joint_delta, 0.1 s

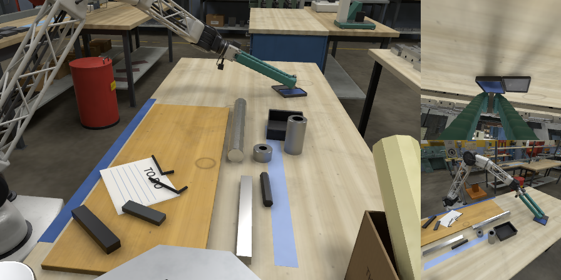R joints -48 34 88 -90 38 112, 1033 695 933, 90 8 -42, -9 100 0, 12. Torso joints 166. Camera 848 -707 1379, -10 87 -48, 99 12 1

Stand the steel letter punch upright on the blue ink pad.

R500501502498500503488
